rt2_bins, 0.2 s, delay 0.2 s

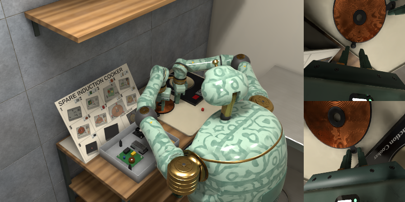R 566 -280 16, 3 5 -100, 79 -61 -1, 19. L 556 -127 56, 3 -4 -100, -84 -54 0, 29. Base. Camera -297 812 1079, 55 -57 -61, -71 -70 1

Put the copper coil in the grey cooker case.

0 128 124 129 128 128 128 254 128 125 120 128 128 130 187 128 128 128
